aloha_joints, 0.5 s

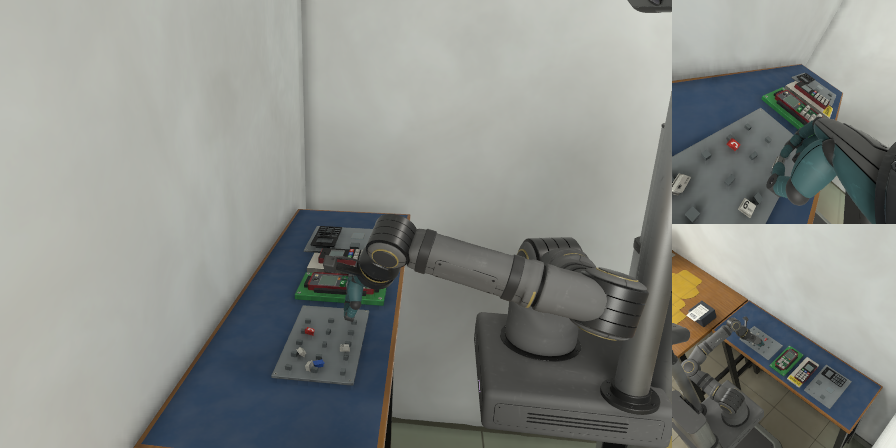R joints -104 79 -106 108 45 78 79, 416 162 44, 27 8 -96, 16 -99 -3, 4, tips 15 26 90, 15 49 92, 6 36 58. Torso joints 393. Base. Camera 277 1026 538, 17 -92 -35, -98 -18 0
[-1.811, 1.380, -1.850, 1.885, 0.777, 1.353, 1.386, 0.05, 0.015, 0.026, 0.090, 0.015, 0.049, 0.092, 0.006, 0.036, 0.058, 0.393, 0.000, 0.000, 0.000]

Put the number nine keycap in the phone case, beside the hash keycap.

[-1.643, 1.264, -1.919, 2.170, 0.778, 1.143, 1.143, 0.00, 0.015, 0.029, 0.089, 0.016, 0.046, 0.090, 0.006, 0.036, 0.059, 0.392, 0.000, 0.000, 0.000]
